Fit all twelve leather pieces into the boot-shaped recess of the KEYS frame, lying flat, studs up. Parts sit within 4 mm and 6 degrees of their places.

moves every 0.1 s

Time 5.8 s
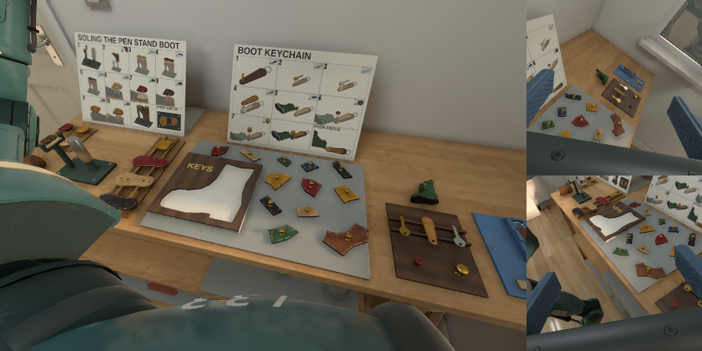C546 R585534262430536562565496576110e610529156 L471508372596529500508473404110e405549325 E530546

hold
hold
hold
hold
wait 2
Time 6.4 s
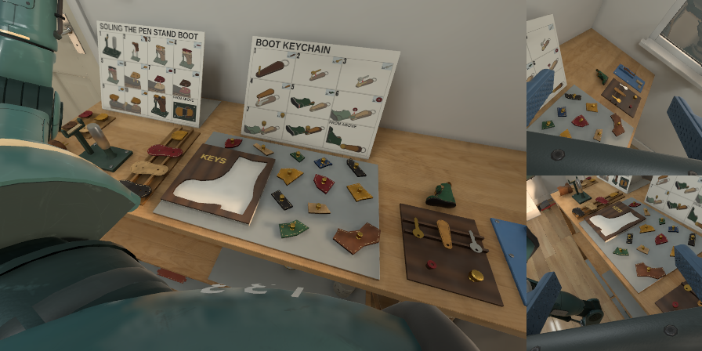C547 R586534259433536564568496573110e607529152 L476508373596529497505473404110e409549328 E532547

L506501499500497502460
L512502499500494503460
L518504498499492505460
L523506498499490507460
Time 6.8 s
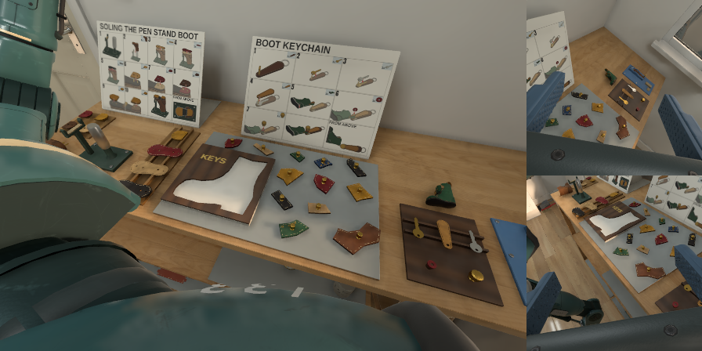C547 R586534259433536564568496573110e607529152 L483509373593535505516473405087e408548328 E532547

L528508498499487508460
L531511498498485509460
L533514497498485510460
L534516497499485510461
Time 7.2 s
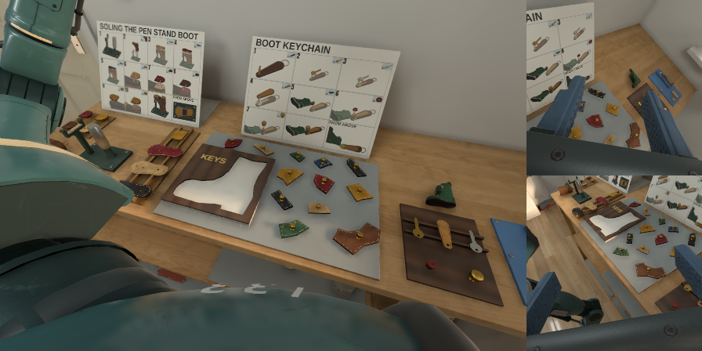C547 R586534259433536564568496573110e607529152 L497515371584548524540475412051e410546330 E532547

L535520497499485510500
L536523497498485509500
L537526497498485509500
L537529497499485510500
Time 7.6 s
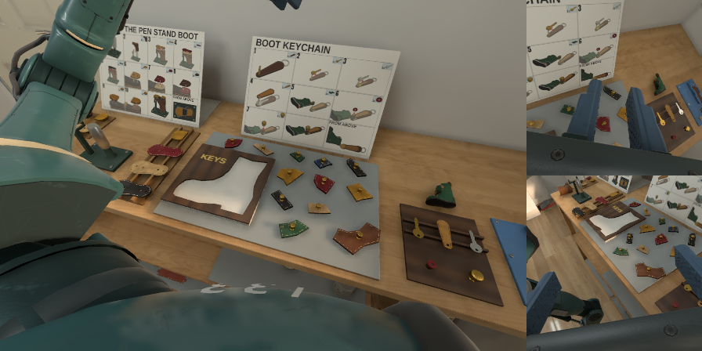C547 R586534259433536564568496573110e607529152 L513526370569561541562480424025e421545336 E532547

L536533497499485510500
L535536497499486508500
L533538497499488507500
L531539497499489507500
